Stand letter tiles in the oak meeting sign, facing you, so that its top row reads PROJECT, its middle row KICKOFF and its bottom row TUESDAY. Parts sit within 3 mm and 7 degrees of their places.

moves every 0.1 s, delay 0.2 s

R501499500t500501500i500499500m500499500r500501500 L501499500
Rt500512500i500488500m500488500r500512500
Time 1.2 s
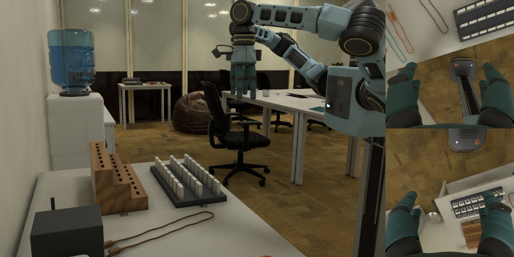C512 R544526609500600500502500400112t519434631i519566631m481566631r481434631e601485659 L532525498500600500498500600112t519566631i519434631m481434631r481566631e599484463

R501497500
Rt500511499i500489499m500489499r500511499
Rt500511499i500490499m500490499r500510499
Rt500512500i500489500m500489500r500511500 L502500500
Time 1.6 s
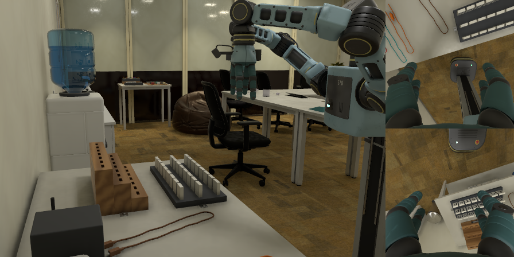C512 R544525609500600500502500400089t519448631i519553631m481553631r481447631e601485658 L532525498500600500498500600112t519566631i519434631m481434631r481566631e599484463

Rt500513500i500488500m500488500r500512500
Rt500513500i500488500m500488500r500512500
Rt500512500i500488500m500488500r500512500
Rt500512500i500488500m500488500r500512500
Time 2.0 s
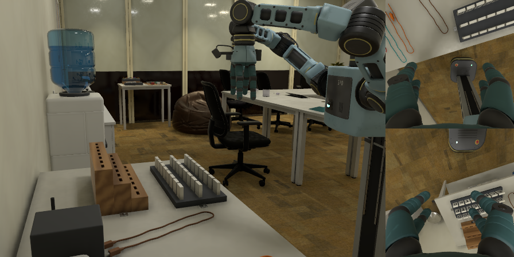C512 R544525609500600500502500400063t519462631i519541631m481541631r481459631e601485658 L532525498500600500498500600112t519566631i519434631m481434631r481566631e599484463

R502499500t500512500i500488500m500488500r500512500
Rt500512500i500488500m500488500r500512500
R503499500t500505500i500488500m500488500r500512500
Rt500505500i500495500m500495500r500505500
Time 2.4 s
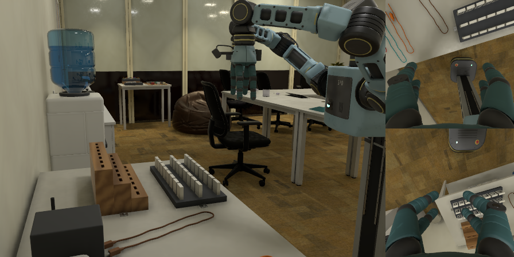C512 R544525609500600500502500400034t519477631i519528631m481528631r481472631e601485658 L532525498500600500498500600112t519566631i519434631m481434631r481566631e599484463

R502499500i500494500m500494500r500506500
Rt500505499i500493498m500493498r500507498
Rt500512496i500480493m500480493r500520493
Rt500499500i500499500m500499500r500501500
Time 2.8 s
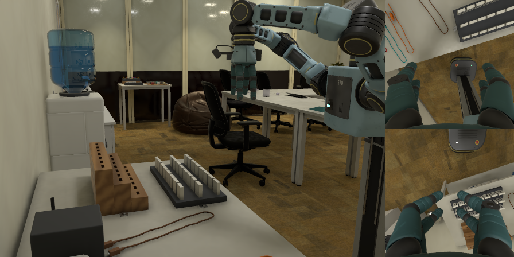C512 R544525609500600500502500400020t519482631i519519631m481519631r481481631e601485659 L532525498500600500498500600112t519566631i519434631m481434631r481566631e599484463

R501499500 L501499500
R501496500t500494502e499497499 L501496500e499497501
R501491500e499491499 L501491500e499492501
R501484500e499484499 L501484500e499485501
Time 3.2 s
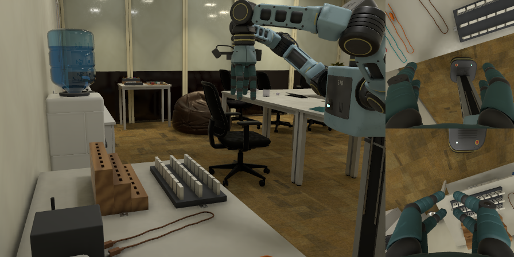C512 R544525609500600500502500400018t519482631i519516630m481516630r481484630e601484658 L532525498500600500498500600112t519566631i519434631m481434631r481566631e599484463

R502477500e499478499 L502477500e499478501
R502471500e499474499 L502470500e499474502
R502466500e499471498 L502466500e498472503
R501468500e499471498 L501467500e498472503
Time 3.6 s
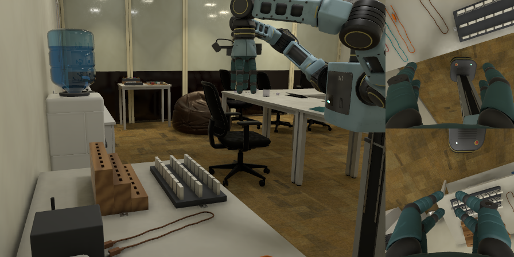C512 R544518609500600500502500400019t519482631i519518631m481518631r481482631e601478658 L532518498500600500498500600112t519566631i519434631m481434631r481566631e599478463

R501470500e499472498 L501470500e498472502
R501472500e498473499 L501472500e498473502
R501473500e499473500 L501473500e499473501
R501472500e499473499 L501473500e499473501
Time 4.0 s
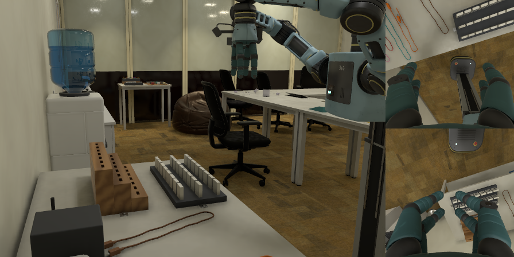C512 R544508609500600500502500400019t519482631i519518631m481518631r481482631e601469658 L532508498500600500498500600112t519566631i519434631m481434631r481566631e599469463

R501472500e499473499 L501472500e499473501
R501472500e499473499 L502472500e499473501
R501472500e499473499 L502472500e499473501
R501472500e499473499 L502472500e499473501
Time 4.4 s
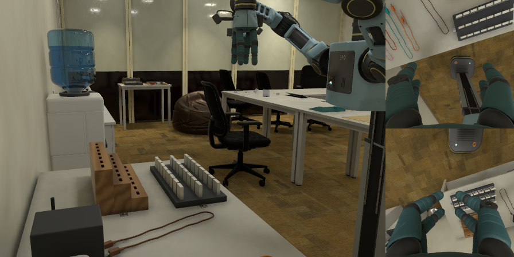C512 R544498609500600500502500400019t519482631i519518631m481518631r481482631e601460658 L532498498500600500498500600112t519566631i519434631m481434631r481566631e599460464

R501472500e499473499 L501472500e498473501
R502473500e499473500 L501473500e498473501
R502473500e499473500 L501473500e498473501
R502472500e499473500 L501472500e498473501
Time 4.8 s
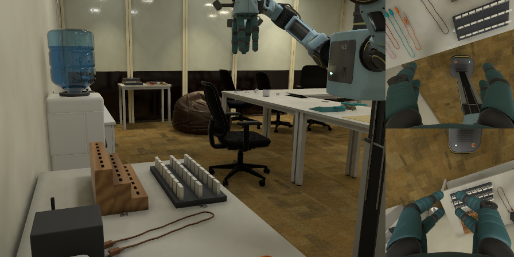C512 R544490609500600500502500400019t519482631i519518631m481518631r481482631e601451658 L532491498500600500498500600112t519566631i519434631m481434631r481566631e599451463

R501472500e499472499 L502472500e499473501
R501473500e499473499 L502472500e499473501
R501476500e499474500 L502476500e499474500
R501481500e499477501 L501481500e498477499
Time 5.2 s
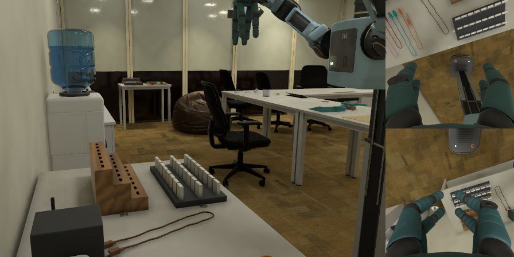C512 R544482609500600500502500400019t519482631i519518631m481518631r481482631e601443658 L532482498500600500498500600112t519566631i519434631m481434631r481566631e599442463

R502488500e499484501 L501488500e498484499
hold
hold
R501498500
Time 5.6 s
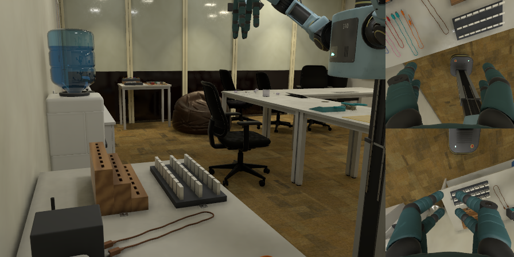C512 R544477609500600500502500400019t519482631i519518631m481518631r481482631e601437659 L532477498500600500498500600112t519566631i519434631m481434631r481566631e599436463

hold
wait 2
B500500501
B502499506
B506497516
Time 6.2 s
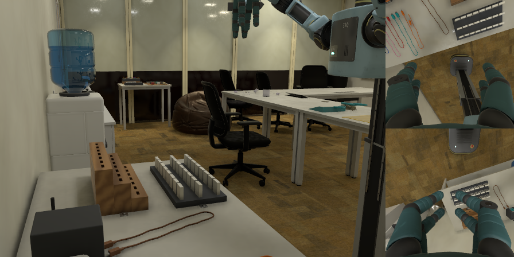C512 R544477609500600500502500400019t519482631i519518631m481518631r481482631e601436659 L532477498500600500498500600112t519566631i519434631m481434631r481566631e599436463

B511494528
B515492538
B519490548
B522489556
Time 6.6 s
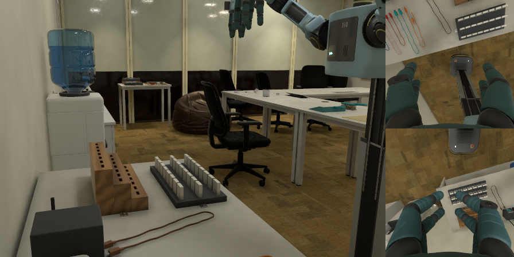C512 R535477601500600500511500401019t519482631i519518631m481518631r481482631e590436656 L533477489500600500489500599112t519566631i519434631m481434631r481566631e602436461

B525488564
B527487570
B529486576
B531485579
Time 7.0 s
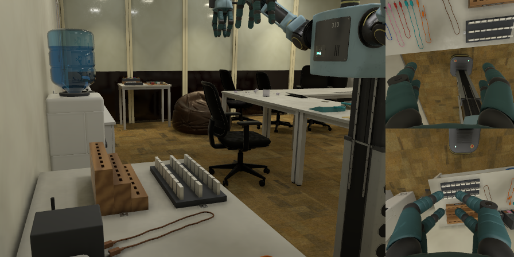C512 R518477581500600500530500405020t519482631i519518631m481518631r481482631e562436647 L538477472500600500470500595112t519566631i519434631m481434631r481566631e611436457

B532485581
B532485581
B531485580
B530486577
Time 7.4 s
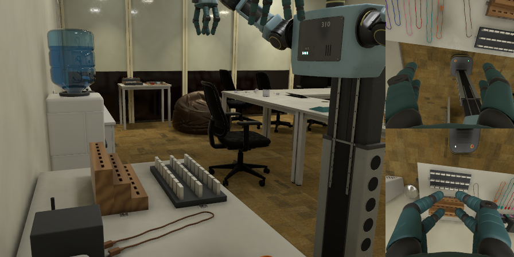C512 R504477557500600500549500413020t519482631i519518631m481518631r481482631e531436627 L546477454500600500450500587112t519566631i519434631m481434631r481566631e622436454

B528487572
B526488566
B523488559
B519490551
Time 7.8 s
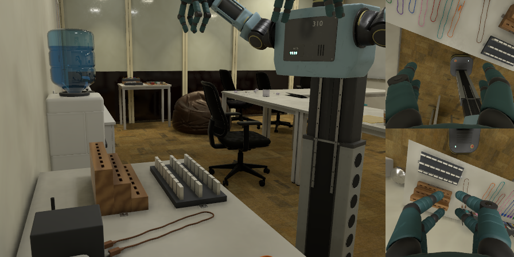C512 R496477529500600500567500426020t519482631i519518631m481518631r481482631e507436604 L559477437500600500433500574112t519566631i519434631m481434631r481566631e633436454

B515492542
B512494532
B508495521
B504498509
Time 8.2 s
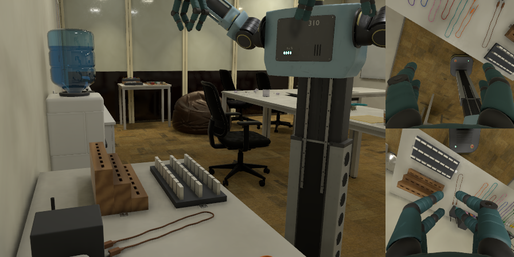C512 R494477512500600500576500435020t519482631i519518631m481518631r481482631e495436587 L569477429500600500424500565112t519566631i519434631m481434631r481566631e640436456

L501499502
hold
hold
hold
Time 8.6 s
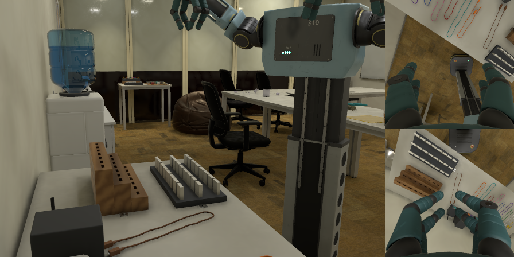C512 R494477510500600500577500436020t519482631i519518631m481518631r481482631e493436585 L570477428500600500423500564112t519566631i519434631m481434631r481566631e641436456

hold
hold
R502501500500500499500
R506506498498499496500
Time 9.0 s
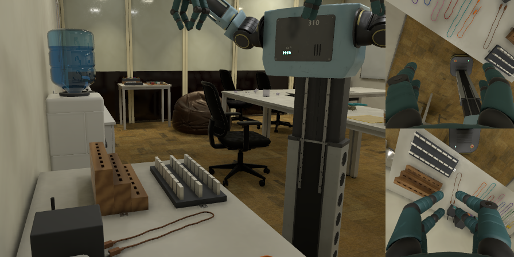C512 R494477510500600500577500436020t519482631i519518631m481518631r481482631e493436585 L570477428500600500423500564112t519566631i519434631m481434631r481566631e640436456

R511515494496497490500
R518524488493495483500
R525533483490494475500
R532538479486495469500
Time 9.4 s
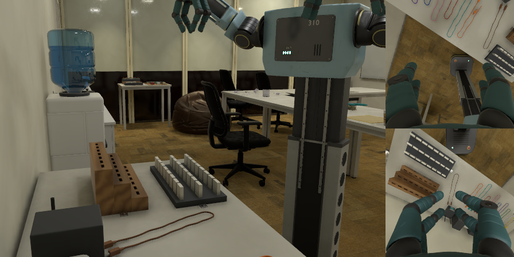C512 R497481508509600497578491438020t519482631i519518631m481518631r481482631e492439585 L570477428500600500423500564112t519566631i519434631m481434631r481566631e640436456

R539539477483498462500
R541536475480503457500
R539531474477509453500
R529526474476518451500e483561522
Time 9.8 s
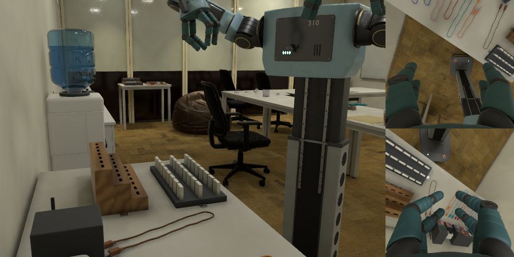C512 R509493500545587483570453446020t519482631i519518631m481518631r481482631e485451586 L570477428500600500423500564112t519566631i519434631m481434631r481566631e640436456

R514522474477527451500e488564530
R494523477480537453500e494563537
R472530482485546456500
R451543493493554461500
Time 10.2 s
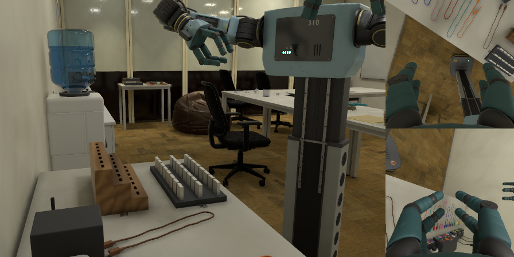C512 R516500490573546450521415452020t519482631i519518631m481518631r481482631e481470594 L570477428500600500423500564112t519566631i519434631m481434631r481566631e640436456

R434561508502560468500
R425580527513562474500e520526554
R423597549523562480500
R430608573532558485500
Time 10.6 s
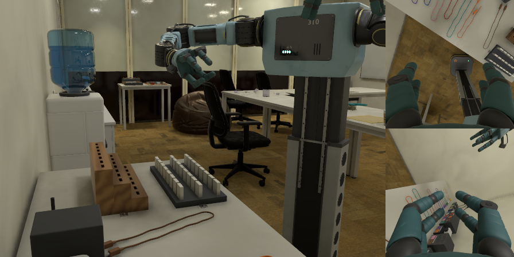C512 R498516488542520412459417462020t519482631i519518631m481518631r481482631e484482610 L570477428500600500423500564112t519566631i519434631m481434631r481566631e641436456

R442612595540553489500
R459609614546547492500
R476599626549540493500e520477530 Le498500500
R493584631550532494500e517473522
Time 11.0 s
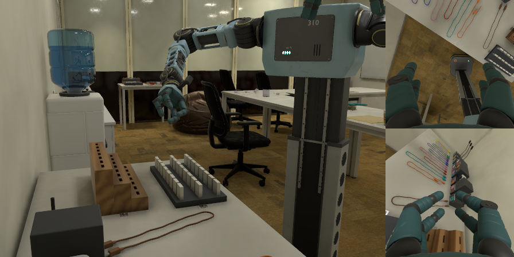C512 R476550514492551415426439470020t519482631i519518631m481518631r481482631e492482625 L570477428500600500423500564112t519566631i519434631m481434631r481566631e640436456

R506566628549525494500e513471515
R514548619545519494500e509470509
R518532604540515494500e506474504
R518520586534511494500e503480500
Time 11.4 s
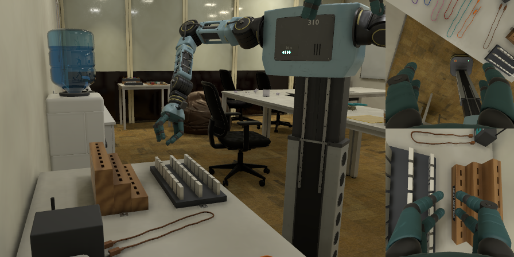C512 R474575555476587457413461470020t519482631i519518631m481518631r481482631e497473632 L570477428500600500423500564112t519566631i519434631m481434631r481566631e640436456

R516511566526507495500e502484499
R512505545518505496500
R508502525
R505500512505501499500
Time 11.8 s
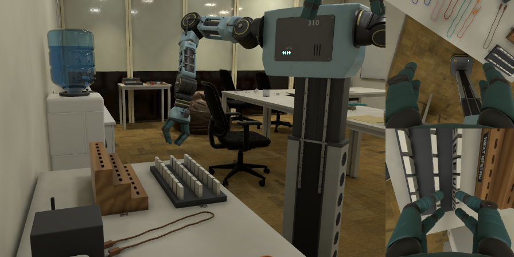C512 R479581579478597488408475468020t519482631i519518631m481518631r481482631e498466632 L570477428500600500423500564112t519566631i519434631m481434631r481566631e640436456

hold
hold
hold
R501512499
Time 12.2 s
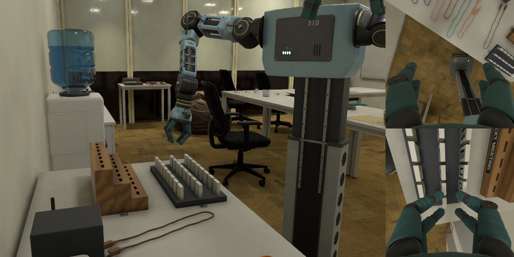C512 R480581583479597492408478468020t519482631i519518631m481518631r481482631e498466632 L570477428500600500423500564112t519566631i519434631m481434631r481566631e640436456

R500524499
R500535499
R500537499501500501500
R500531499
R501521500
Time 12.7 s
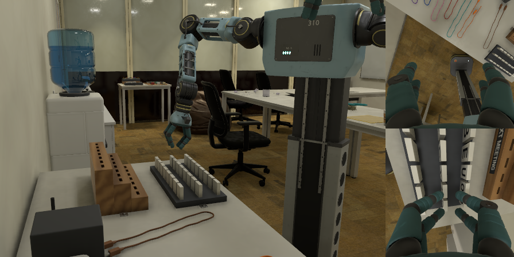C512 R479590582479597493408478468020t519482631i519518631m481518631r481482631e496474630 L570477428500600500423500564112t519566631i519434631m481434631r481566631e640436456

R502511500
R502504500
hold
hold
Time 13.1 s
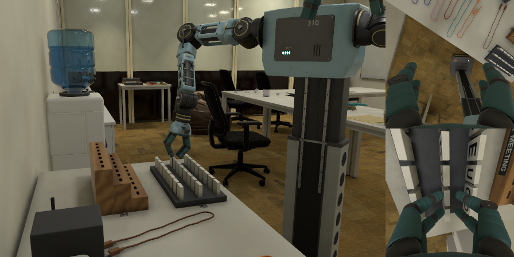C512 R479596582479597493408478468020t519482631i519518631m481518631r481482631e495479629 L570477428500600500423500564112t519566631i519434631m481434631r481566631e640436456

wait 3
R501499500
hold
hold
R501505499
R502510499499500500500
R502514500
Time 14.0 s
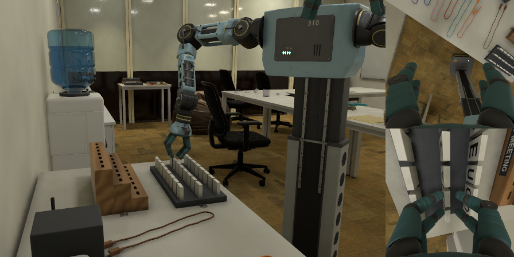C512 R479597582478597493408477468020t519482631i519518631m481518631r481482631e495479629 L570477428500600500423500564112t519566631i519434631m481434631r481566631e640436456

R502514500t500505500i500495500m500495500r500505500
R501511501
R501507500t500505500i500495500m500495500
R501504501t500505500i500495500m500495500r500505500
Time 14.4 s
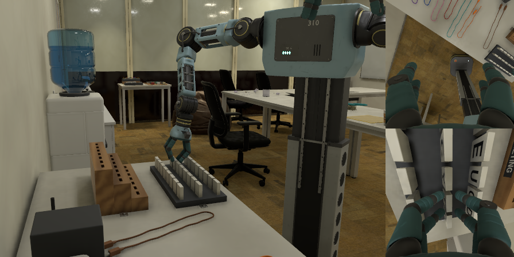C512 R480601582479597492408477468013t519486631i519515631m481515631r481485631e494483628 L570477428500600500423500564112t519566631i519434631m481434631r481566631e640436456

Rt500501500i500499500m500499500r500501500
Rt500505498i500491497m500491497r500508497
R501499500t500510495i500483492m500483492r500516493
R501491500t500514493i500477488m500477488r500521489
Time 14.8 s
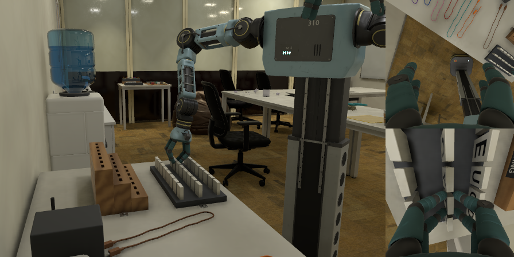C512 R480601582478597492408477468009t519488631i519513631m481513631r481488631e494484627 L570477428500600500423500564112t519566631i519434631m481434631r481566631e640436456

R500479500t500513494
R496463499m500479489
R490451497500500500500i500479489
R476448493
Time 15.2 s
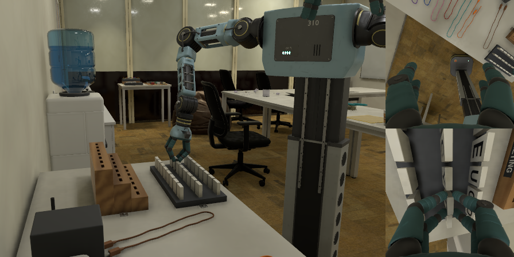C512 R479596582479597493408477468006t519489630i519512631m481511630r481489630e495479629 L570477428500600500423500564112t519566631i519434631m481434631r481566631e640436456

R461450489500500499500
R447455486
R440459484500500498500
R437463483
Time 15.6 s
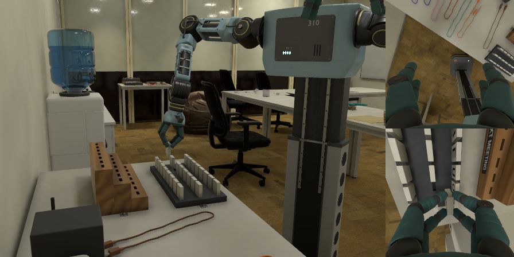C512 R466579578479598493408478468006t519489630i519512630m481511630r481489630e497469630 L570477428500600500423500564112t519566631i519434631m481434631r481566631e640436456

R436465482
R435468482500500499500
R434470482
R433473482501500499500
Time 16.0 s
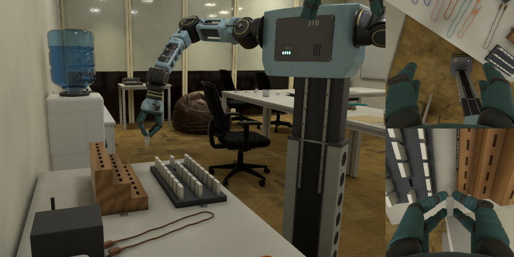C512 R447569573481598493407480468006t519489630i519512630m481511630r481489630e495472629 L570477428500600500423500564112t519566631i519434631m481434631r481566631e640436456

R432477482
R431483482
R432491483500500500500
R442502484500500500500
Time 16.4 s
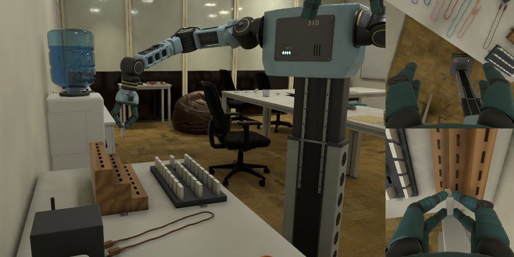C512 R425561567483598494407482468006t519489630i519512630m481511630r481489630e489486620 L570477428500600500423500564112t519566631i519434631m481434631r481566631e640436456

R455511487501500500500
R473514491
R487512496
R497508499
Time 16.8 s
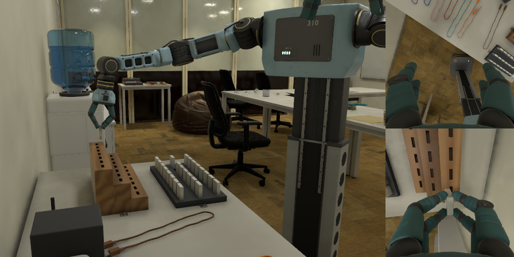C512 R408563563485599493407483468006t519489630i519512630m481511630r481489630e485497601 L570477428500600500423500564112t519566631i519434631m481434631r481566631e640436456

hold
hold
hold
R501499500
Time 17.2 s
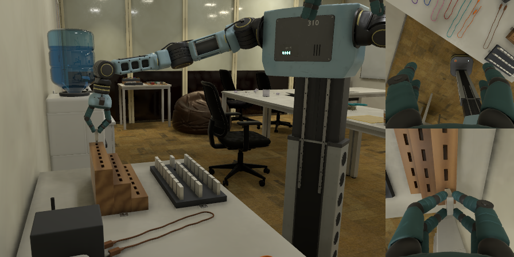C512 R407566563484598494407483468006t519489630i519512630m481511630r481489630e484498598 L570477429500600500423500564112t519566631i519434631m481434631r481566631e640436456

hold
hold
R502500501
R502501501499500500500
R502502501
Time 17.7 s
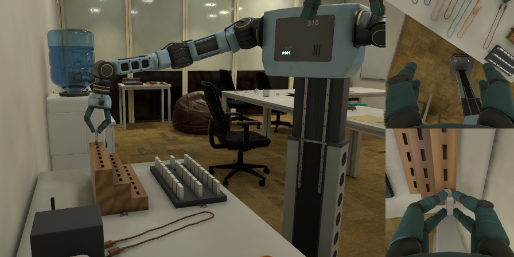C512 R406566562483598494407482468006t519489630i519512630m481511630r481489630e484498598 L570477428500600500423500564112t519566631i519434631m481434631r481566631e640436456

R502503500
R502504500
R502506500
R502507501
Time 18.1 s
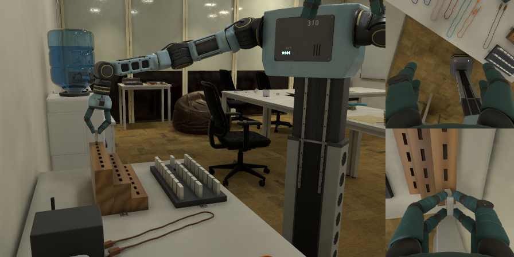C512 R406567563484598493407482468006t519489630i519512630m481511630r481489630e484499598 L570477428500600500423500564112t519566631i519434631m481434631r481566631e640436456

R502507501500499500500
R502505500
hold
hold
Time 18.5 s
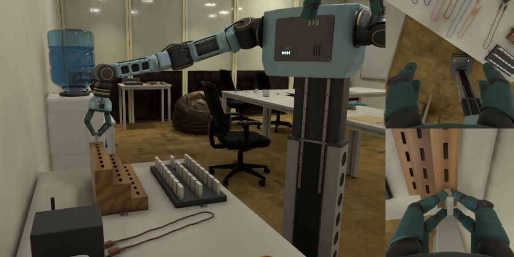C512 R406569563484598493407482468006t519489630i519512630m481511630r481489630e485500597 L570477428500600500423500564112t519566631i519434631m481434631r481566631e640436456

hold
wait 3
R503498501
hold
hold
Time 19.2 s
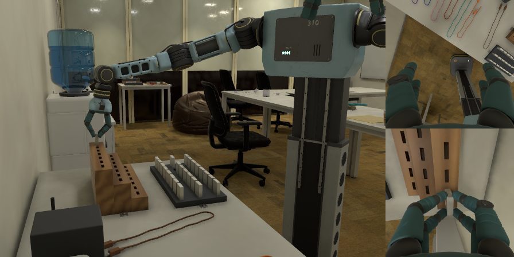C512 R407570563484598493407483467006t519489630i519512630m481511630r481489630e485500597 L570477428500600500423500564112t519566631i519434631m481434631r481566631e640436456

hold
hold
Rt500506497i500489495m500489495r500510495
R503499500t500501500i500501500m500500501r500499500
Rt500498500i500502500m500502500r500498500
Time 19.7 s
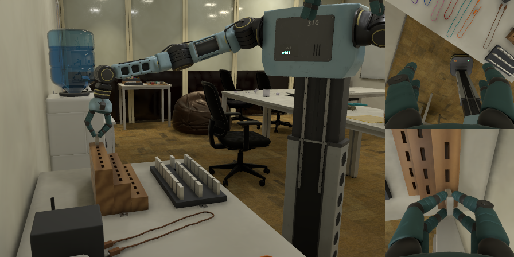C512 R407570563484598493407482467006t519489630i519512630m481511630r481489630e485500597 L570477428500600500423500564112t519566631i519434631m481434631r481566631e640436456

R504496501t500496500i500504500m500504500r500497500
R503488501r500497500e498493504
R504479501m500503500
R508474500t500498500i500502500r500498500
